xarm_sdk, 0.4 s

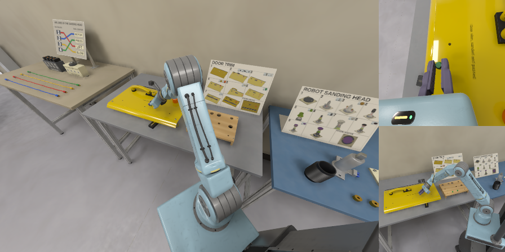R 689 27 117, 55 61 -57, 74 -67 -1, 12. Head -30 47. Camera 9 145 595, 59 -34 -73, -50 -87 0
arm.set_servo_cartesian([689.5, 27.3, 117.3, -179.2, -55.1, 47.0])
arm.set_gripper_position(145)
head.move(-30.0, 47.0)

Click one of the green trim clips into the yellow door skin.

arm.set_servo_cartesian([770.7, 84.9, 120.6, -179.8, -55.2, 40.0])
arm.set_gripper_position(66)
